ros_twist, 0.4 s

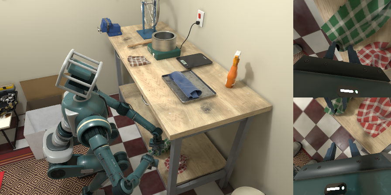R 379 -219 348, 27 41 -87, 84 -55 0, 40. L 469 -96 291, -3 -3 -100, 85 -53 0, 38. Base. Camera 42 -1081 1647, 27 75 -61, 94 -34 -1

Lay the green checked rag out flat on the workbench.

right_twist: {linear: {x: 0.000, y: 0.000, z: 0.000}, angular: {x: 0.00, y: 0.00, z: 0.00}}
right_gripper: {position: 0.040}
left_twist: {linear: {x: 0.000, y: 0.003, z: 0.027}, angular: {x: -0.03, y: 0.02, z: 0.07}}
left_gripper: {position: 0.038}
cmd_vel: {linear: {x: 0.000, y: 0.000}, angular: {z: 0.000}}
